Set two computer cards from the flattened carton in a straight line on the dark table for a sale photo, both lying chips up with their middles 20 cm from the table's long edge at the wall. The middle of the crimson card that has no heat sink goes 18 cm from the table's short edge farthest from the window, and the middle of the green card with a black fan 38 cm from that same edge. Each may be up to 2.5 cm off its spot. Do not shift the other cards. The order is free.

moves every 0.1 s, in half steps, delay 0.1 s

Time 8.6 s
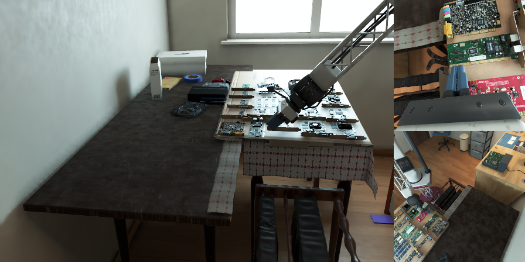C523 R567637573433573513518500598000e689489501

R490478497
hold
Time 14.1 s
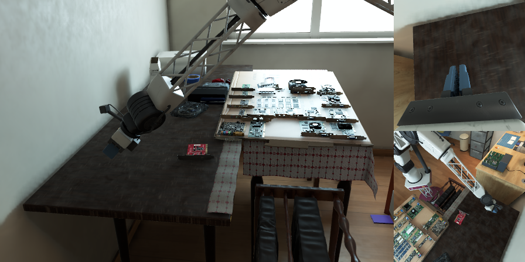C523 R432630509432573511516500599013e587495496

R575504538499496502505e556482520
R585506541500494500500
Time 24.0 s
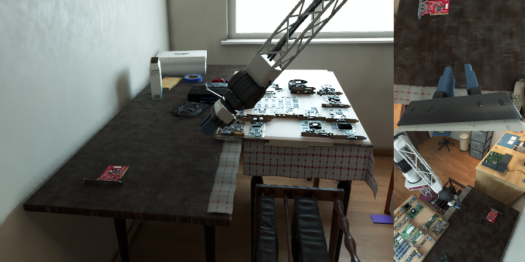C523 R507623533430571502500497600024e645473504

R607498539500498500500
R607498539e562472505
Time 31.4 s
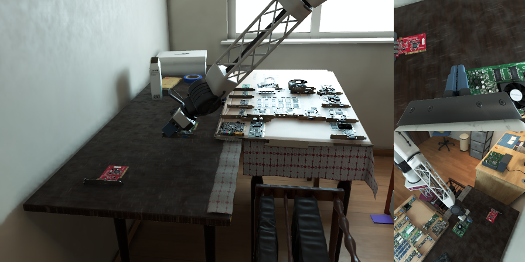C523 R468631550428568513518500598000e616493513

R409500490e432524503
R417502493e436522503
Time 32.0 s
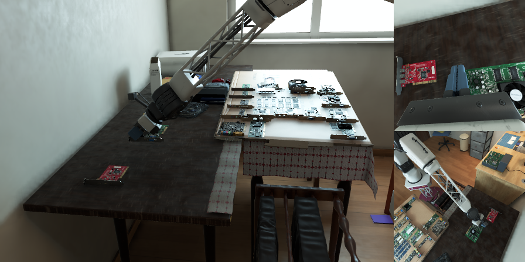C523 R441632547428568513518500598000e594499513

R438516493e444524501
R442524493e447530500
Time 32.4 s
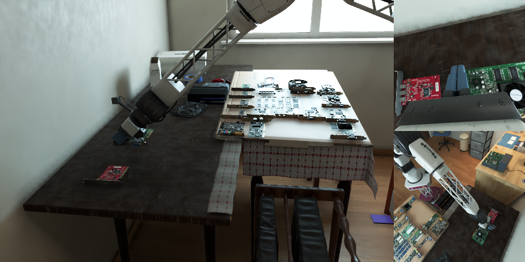C523 R426636545428568512517500599000e582504514

R480542498e484546500
R496534500e497536498
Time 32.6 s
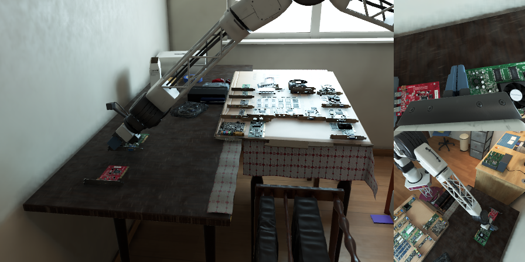C523 R422641545428568512517500599000e578509514

R500520500e501522498
R502512501e500512500
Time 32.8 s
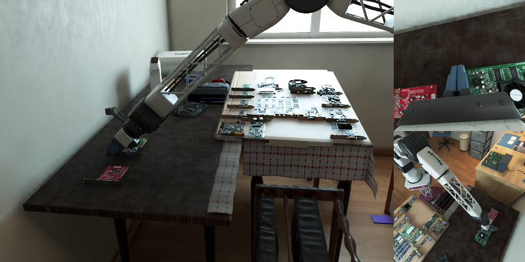C523 R421645544428568512517500599000e577514514

Re500504500
hold
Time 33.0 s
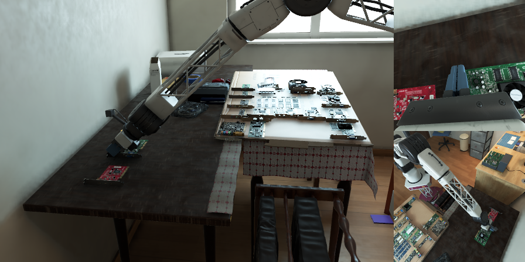C523 R421646545428568512517500599000e577515514

hold
R501502498500500500524
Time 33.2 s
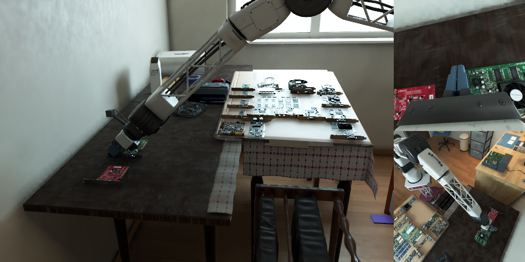C523 R421646545428568512517500599000e577515514

hold
hold
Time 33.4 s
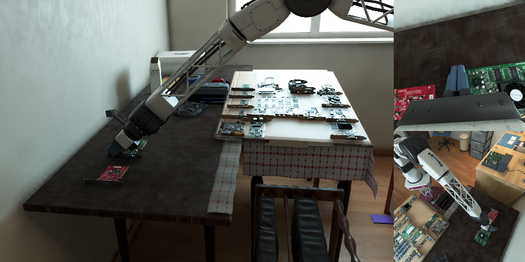C523 R421646545428568512517500599000e578516514

hold
R500502500
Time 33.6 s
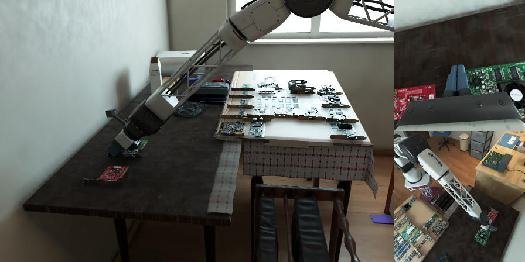C523 R421646544428568512517500599000e578516514

hold
hold
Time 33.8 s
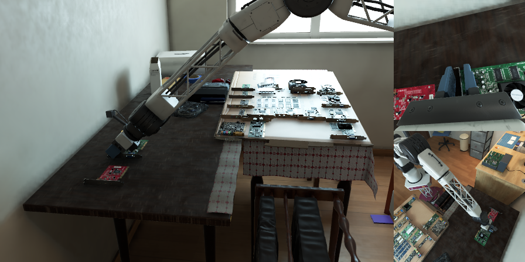C523 R421647544428568512517500599020e578516514

hold
R500492500
R500478500
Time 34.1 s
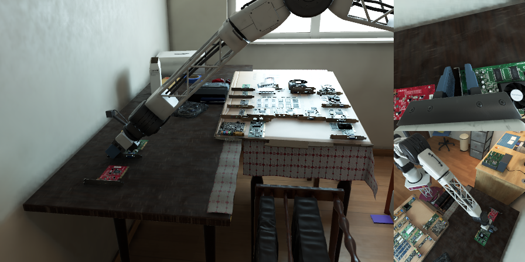C523 R421647544428568512517500599024e577516514

R500458500500500500531
R502438501
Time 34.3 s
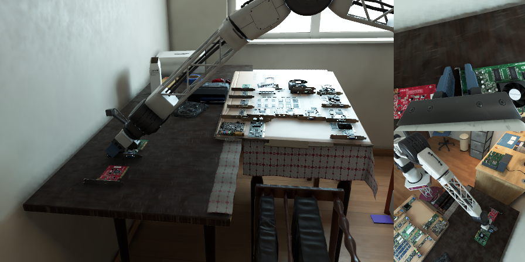C523 R421645544428568512517500599024e578514514

R510420499500500500540
R523406497501500503540
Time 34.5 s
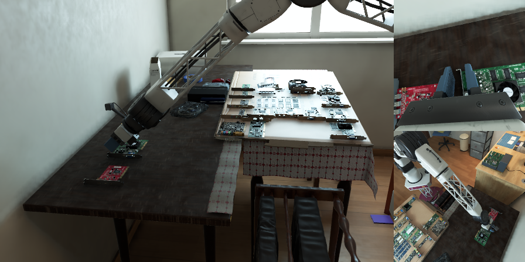C523 R421638544428568512517500599024e578507514

R533406493500500504533
R541418493500500504500
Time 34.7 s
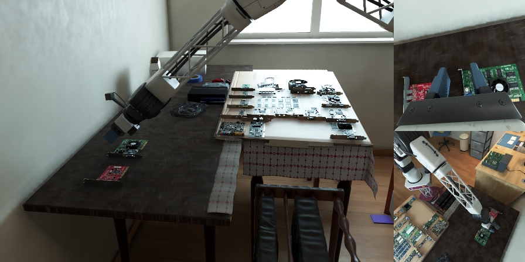C523 R423628544427567512517500599052e581499513

R538440494
R530458496502500501500
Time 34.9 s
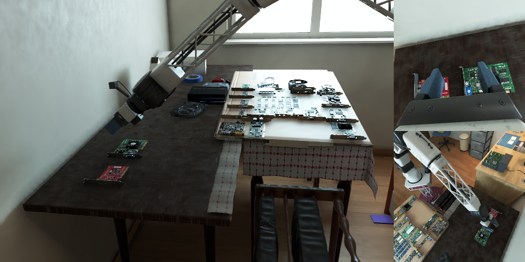C523 R428619543426566512517500599070e588493512

R520476497
R508488498
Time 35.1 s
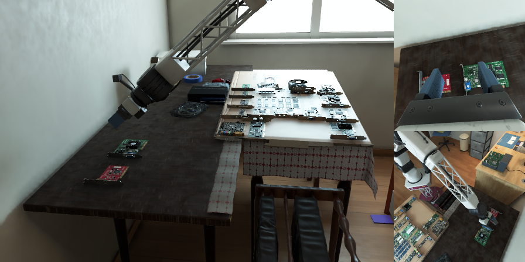C523 R430615543426566513517500599070e591489511

hold
R500500500
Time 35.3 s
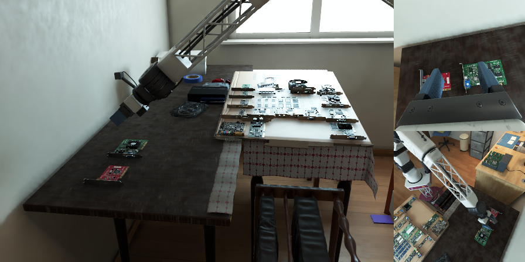C523 R432613543426566513517500599070e593487511

hold
hold
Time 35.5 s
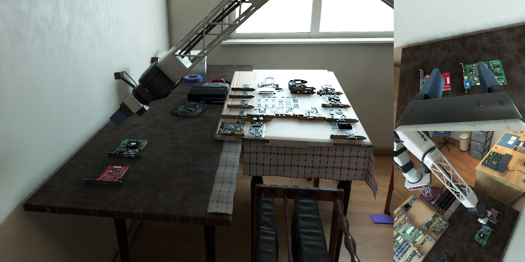C523 R432613543426566513517500599070e593487511

hold
hold
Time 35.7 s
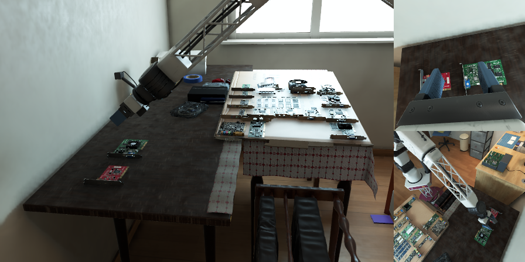C523 R432613543426566513517500599070e593487511

hold
hold
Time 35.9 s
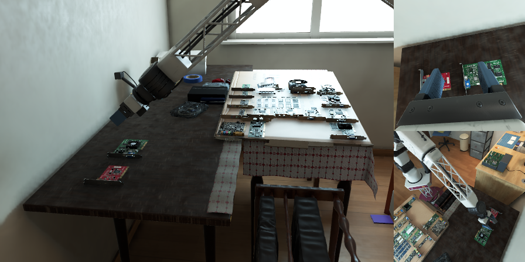C523 R432613543426566513517500599070e593487511

hold
hold
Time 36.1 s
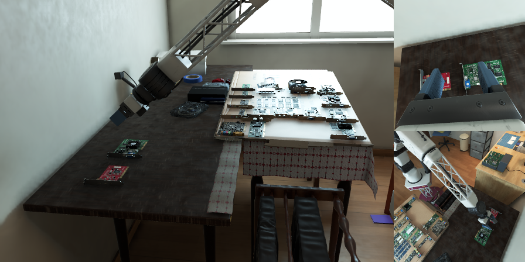C523 R432613543426566513517500599070e593487511

done
